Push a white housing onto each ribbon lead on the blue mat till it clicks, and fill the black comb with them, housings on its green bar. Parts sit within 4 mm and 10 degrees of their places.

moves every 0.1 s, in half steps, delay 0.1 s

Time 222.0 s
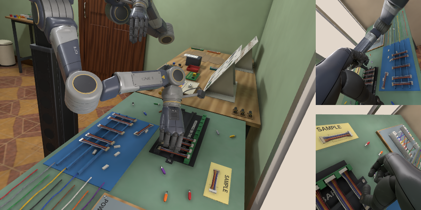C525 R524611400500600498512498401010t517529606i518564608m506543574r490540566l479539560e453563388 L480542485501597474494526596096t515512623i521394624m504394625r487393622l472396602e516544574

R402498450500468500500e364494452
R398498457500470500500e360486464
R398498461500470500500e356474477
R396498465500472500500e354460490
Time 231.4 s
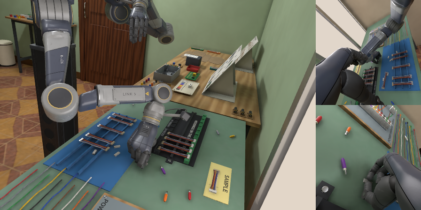C525 R504622391499600498465498406000t517536606i519555608m507545563r490543556l478541551e441573390 L480542485501597474494526596096t515512623i521394624m504394625r487393622l472396602e516544574

Rt500494500i499508500m500499502r500499502l500500501
Rt500497500m500499506r500498504l501499504
Rr500499503l500499503
Rm500500506r500499506l501498505
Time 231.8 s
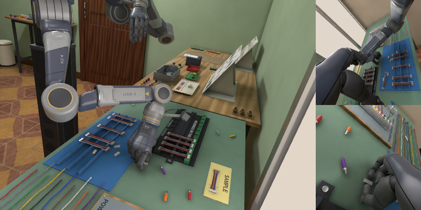C525 R504622391499600498465498406008t517530606i518563608m507543567r490541559l478541553e441573390 L480542485501597474494526596096t515512623i521394624m504394625r487393622l472396602e516544574

Rm500500505l500500503
R500492500m499500504r500499505l500501503
R500482500m499500503r500500502l500500502
R497478501r500500502
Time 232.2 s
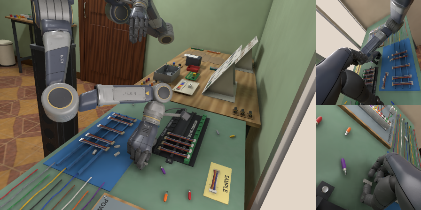C525 R504621391499600498465498406008t517531606i518564608m506543573r490540564l478540557e441573390 L480542485501597474494526596096t515512623i521394624m504394625r487393622l472396602e516544574

R497482501m500500501e506486489
R501478498500492500500l501500501e506478480
R508464493500476500500l501500501e499472472
R515460485500458500500e487468466
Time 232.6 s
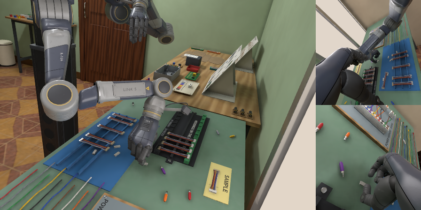C525 R504616391499600498470498405008t517531606i518564608m506543574r490540566l478540559e442570388 L480542485501597474494526596096t515512623i521394624m504394625r487393622l472396602e516544575

R523468478500438500500l500499501e472462460
R527480476501424498500e456460456
R528492472501416498500e442458455
R527498471500412500500e435458461
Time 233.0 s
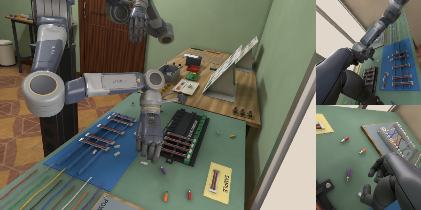C525 R510610386500600498519498402008t517531606i518564608m506543574r490540566l478539560e436562379 L480542485501597474494526596096t515512623i521394624m504394625r487393622l472396602e516544574

R526498473500412500500e434456467
R524498476501412498500e436450471
R518498478501410498500e444444473
R513498480501414498500e459438476
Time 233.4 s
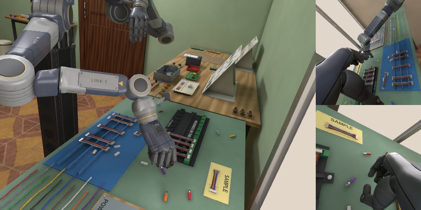C525 R516611380500600499581499442008t517531606i518564608m506543574r490540566l478539560e420549370 L480542485501597474494526596096t515512623i521394624m504394625r487393622l472396602e516544575

R508498484501424498500e477436479
R504498488502432496500e494432481
R498498492502440496500e500444487
R492496494501446498500
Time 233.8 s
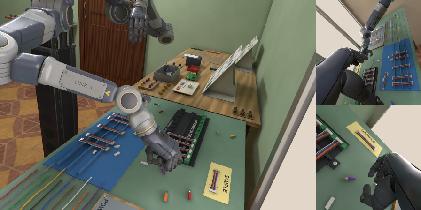C525 R517611377501600500599499486008t517531606i518564608m506543574r490540566l478539560e417538367 L480542485501597474494526596096t515512623i521394624m504394625r487393622l472396602e516544575

R490496497500448500500
R485498503500444500500e486540509
R471498512501436498500e477568517
R457498518501428498500e482558517
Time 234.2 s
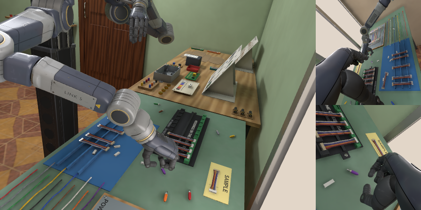C525 R514611377501600500596499527008t517531606i518564608m506543574r490540566l478539560e415537366 L480542485501597474494526596096t515512623i521394624m504394625r487393622l472396602e516544574

R437498530501424498500e480532512
R417500542500426500500e473514508
R407500548498438499500e460504508
R406498552500450500500e450498509
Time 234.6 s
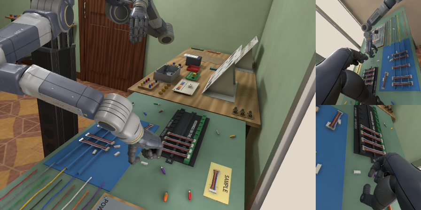C525 R499610384502600502569498573008t517531606i518564608m506543574r490540566l478539560e409546369 L480542485501597474494526596096t515512623i521394624m504394625r487393622l472396602e516544574

R405500554499462502500e444496511
R405500554499470502500e438492514
R404500553499476502500e437482516
R406500552499480502500e435478520
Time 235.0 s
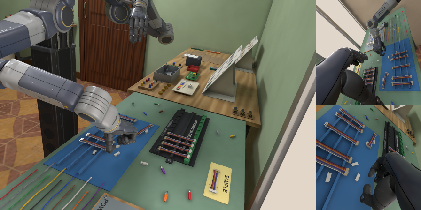C525 R479610395502600502547498588008t517531606i518564608m506543574r490540566l478539560e396545372 L480542485501597474494526596096t515512623i521394624m504394625r487393622l472396602e516544574

R409500551499484502500e434484526
R415502548502488501500e436488531
R432512538
R451524528499496502500e467492519
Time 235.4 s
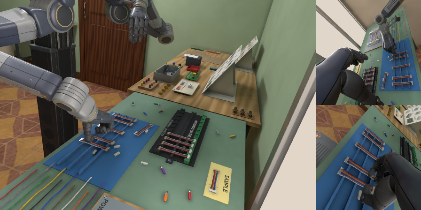C525 R460611405501600502537498593008t517531606i518564608m506543574r490540566l478539560e381541378 L479542485501597474494526596096t515512623i521394624m504394625r487393622l472396602e516544574

R474520515e489488503
hold
R499500502
hold
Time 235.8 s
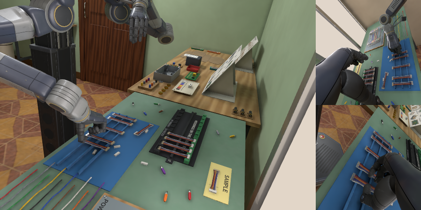C525 R455614408501600501536499593008t517531606i518564608m506543574r490540566l478539560e377539381 L480542485501597474494526596096t515512623i521394624m504394625r487393622l472396602e516544575

R496500503
R488508505500502500500e496490500
R482516508e495480497
R486520506500502500500e499488497
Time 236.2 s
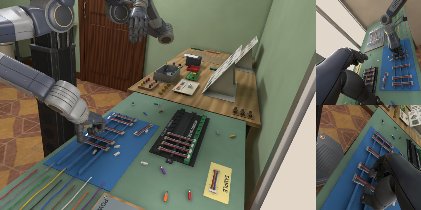C525 R454616409500600501536499593008t517531606i518564608m506543574r490540566l478539560e376539381 L480542485501597474494526596096t515512623i521394624m504394625r487393622l472396602e516544574

R494518503e500502500
R497514501e500504500
R500510500
R499504502
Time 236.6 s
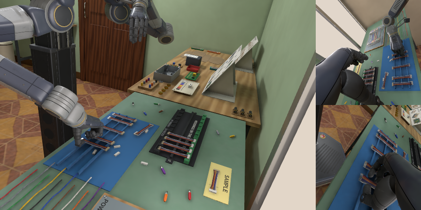C525 R452620409500600501537498593008t517531606i518564608m506543574r490540566l478539560e376538381 L480542485501597474494526596096t515512623i521394624m504394625r487393622l472396602e516544574

hold
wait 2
Rt500504500i500495500
hold
hold
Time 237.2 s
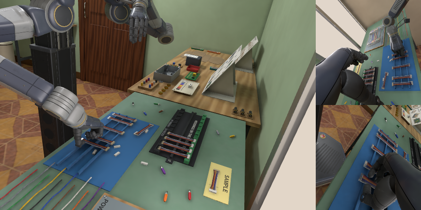C525 R452620409500600501537498593005t517532606i518561608m506543574r490540566l478539560e376538381 L480542485501597474494526596096t515512623i521394624m504394625r487393622l472396602e516544575

Rt500502500
Rt500500499i500497499
Rt501508496i502490495m500500498r500500498l501501498
Rt502515491i503484490m500500497r500500497
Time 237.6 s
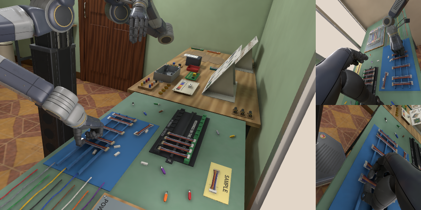C525 R452620409500600501537499593003t517533606i518559608m506543574r490540566l479539559e376538381 L480542485501597474494526596096t515512623i521394624m504394625r487393622l472396602e516544574

Rt503518490i504483489m500500497l501500497
Rt502517491i503483490m500500497r500500497l501500497
Rt501512494i501487493m500500497r500500497
Rt501508496i502491496m500500497r500500497l500500498
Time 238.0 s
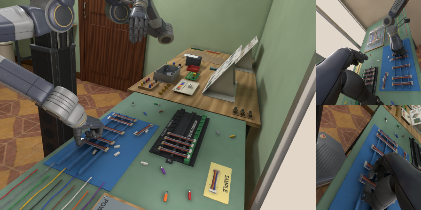C525 R452620409500600501537499593002t517534606i518559608m506543570r490540562l479539556e376538381 L480542485501597474494526596096t515512623i521394624m504394625r487393622l472396602e516544574

R499496502m500500497r500500497l500500498
R499490502t501506497i502493497m500500497l500500498
R499482502t501505497i501494497m500500497r500501497l500501498
R499482502t500504498i500495497m500500497l500501498
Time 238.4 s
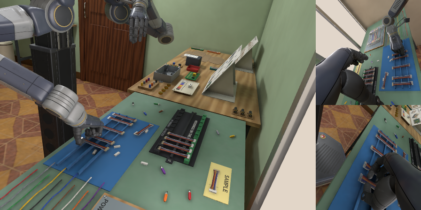C525 R452618409500600501537499593002t518534607i519559609m506543566r490540559l479540553e376537381 L480542485501597474494526596096t515512623i521394624m504394625r487393622l472396602e516544574

Rm500501498
Rr500501499l500501499
Ri501496498
Rt501504498r499501500
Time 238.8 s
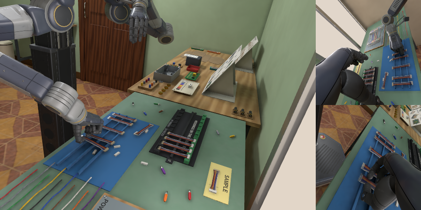C525 R452616409500600501537499593003t517533607i518558608m506544564r490542557l478541552e376536381 L480542485501597474494526596096t515512623i521394624m504394625r487393622l472396602e516544574

R499494502m500500501
R497484501l500500501e503482495
R497474501t500503498e504462488
R500468500r500500501e501460489
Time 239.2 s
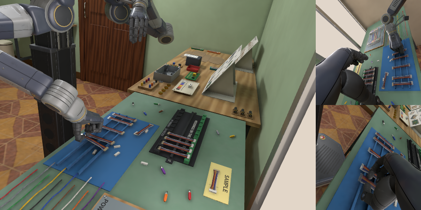C525 R452614409500600501537499593003t518533607i519558608m506544564r490542557l478541552e376535380 L480542485501597474494526596096t515512623i521394624m504394625r487393622l472396602e516544574

R509462496500508500500e500472496
R524454488500522500500e496476500
R543458475500542500500e497482501
R565472462500562500500e503484495
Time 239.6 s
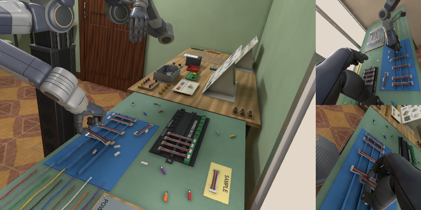C525 R456605407500600501548499588003t518533606i519558608m506544564r490542558l478541552e376527379 L480542485501597474494526596096t515512623i521394624m504394625r487393622l472396602e516544574

R579486454500574500500t500504498l501500500e519484485
R585494450498580499500t501505497i501495497r500501499e531488480
R580500452498578499500t501506497i501494497m500501499l500500499e543478475
R568500462498566499500t501507496i501493496r500501498
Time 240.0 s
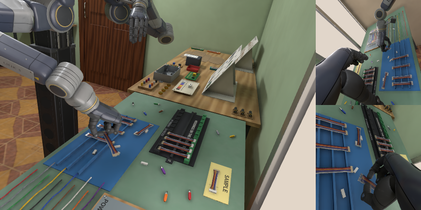C525 R476603395500600501590500543003t518533606i519558608m506544564r490543558l478541552e382522375 L480542485501597474494526596096t515512623i521394624m504394625r487393622l472396602e516544574

R555498468498554499500t501508496i501492496
R551498473499550497500m500500499e539504482
R556510471500552500500e521572491
R563524463500560500500l501501499
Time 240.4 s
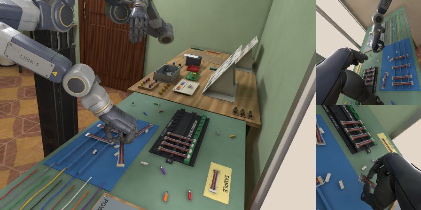C525 R487603389500600500600500510003t518533606i518558608m506545563r490543556l478541551e390519371 L480542485501597474494526596096t515512623i521394624m504394625r487393622l472396602e516544574

R561532462498560499500
R553536469498552499500
R536538479498538499500
R516534491498520499500
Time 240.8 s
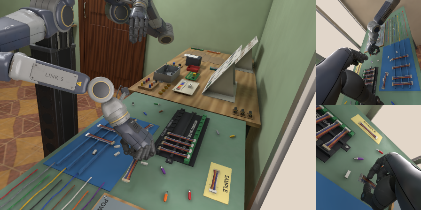C525 R500612381501600500594499467003t518533606i518558608m506545563r490543556l478542551e399545372 L480542485501597474494526596096t515512623i521394624m504394625r487393622l472396602e516544574

R503534499t500506497i501494496
R496538503t500504498i501496497
R497538501t500503499i501497498m500500501l500499501e507514504
R499530502i501496498r500499501e508510502
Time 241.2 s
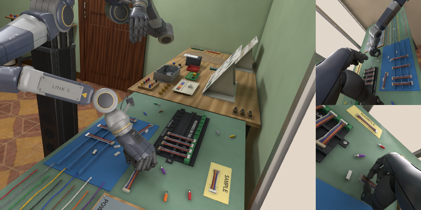C525 R500619381501600500594499465004t517533606i518559608m506545563r490543556l478542551e400550373 L479542485501597474494526596096t515512623i521394624m504394625r487393622l472396602e516544574

R499516502t501504498e505510503
R499506502i501495498e501506503
Rt500505498e502502501
Rr500501500
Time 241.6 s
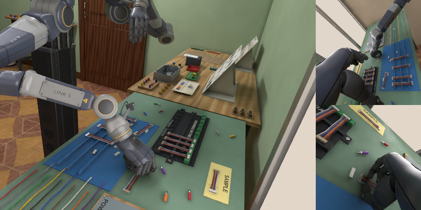C525 R501622381501600500594499465004t518533607i519558608m506545564r490542557l478541552e400552374 L480542485501597474494526596096t515512623i521394624m504394625r487393622l472396602e516544574

hold
R497498501t500503499i500497499
R496500503t500501500i500499500r500499500
R496500503499502497500t500499500i500501500
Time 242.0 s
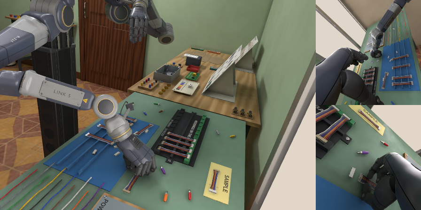C525 R500622381501600500594499465004t518533607i518558609m506545564r490543557l478541552e400552374 L480542485501597474494526596096t515512623i521394624m504394625r487393622l472396602e516544574

Rt500497500i500503500
R499498502500500500500t500495500i500505500
R499500502t500496500i499506500m500499505r500500502l500499501
Ri499504499m500500506r500499506l501498505
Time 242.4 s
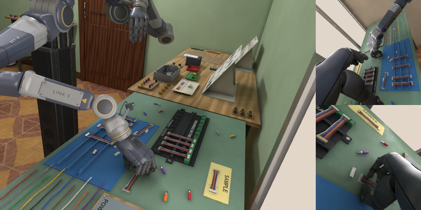C525 R500622381502600500593498464009t518530607i519562609m506545564r490542557l478541552e400553375 L480542485501597474494526596096t515512623i521394624m504394625r487393622l472396602e516544574

Rm500500506
R497500501m500500505
Rm500499504r500500502l500500502
Rm500500502r500500502l500500502
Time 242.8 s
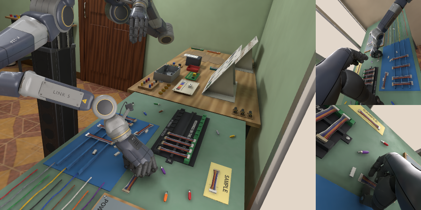C525 R500623381502600500593498464011t518529607i518565608m506544572r490541563l479539557e400553375 L480542485501597474494526596096t515512623i521394624m504394625r487393622l472396602e516544574

Rm500500502r500500502
Rr500500502l500500502
Rt500505500i501495500r500499502
R499500502
Ri500495500
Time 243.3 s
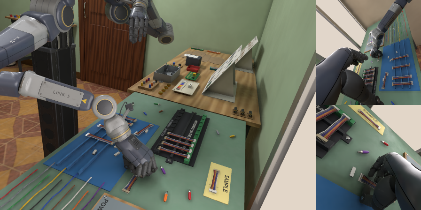C525 R500623381502600500593498464008t518531607i518563608m506544574r490540566l478539559e400553375 L480542485501597474494526596096t515512623i521394624m504394625r487393622l472396602e516544574

Ri500496500
hold
Rt500502500
Rt500503497i501495497m500500499r500500499
Rt501511493i502488493m500500497r500500497l501500497
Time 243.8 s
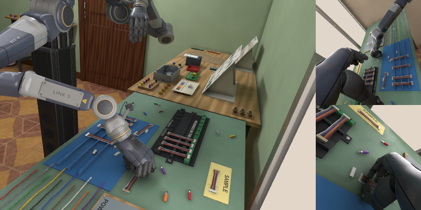C525 R500623381502600500593498464003t518534607i518559608m506544574r490540566l478539559e400553375 L480542485501597474494526596096t515512623i521394624m504394625r487393622l472396602e516544574

Rt502516490i504483489
Rt502515491i503485491m500500497r500500497
Rt501516492m500500497r500500497l501501498
Rt501514492i503486492m500500497r500500497l501501498
